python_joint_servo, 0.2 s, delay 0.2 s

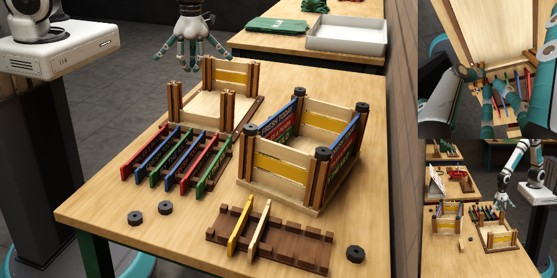R joints -28 13 127 0 40 98, 424 196 188, 1 0 -100, 35 -94 0, 20, tips 0 -18 146, 113 -36 129, 10 15 147, -10 14 147, -112 -36 130. Torso joints 723. Base. Camera 866 -762 558, -32 80 -51, 93 38 0
arm.servo_j([-0.493, 0.231, 2.210, -0.004, 0.690, 1.709])
arm.gripper.move(0.020)
arm.move_thumb(0.000, -0.018, 0.146)
arm.move_index(0.113, -0.036, 0.129)
arm.move_middle(0.010, 0.015, 0.147)
arm.move_ring(-0.010, 0.014, 0.147)
arm.move_little(-0.112, -0.036, 0.130)
torso.move(0.723)
base.move(0.000, 0.000, 0.000)

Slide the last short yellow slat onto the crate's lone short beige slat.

arm.servo_j([-0.268, 0.287, 2.132, -0.014, 0.717, 1.285])
arm.move_index(0.113, -0.036, 0.130)
arm.move_middle(0.010, 0.014, 0.147)
arm.move_ring(-0.010, 0.014, 0.146)
arm.move_little(-0.114, -0.037, 0.128)
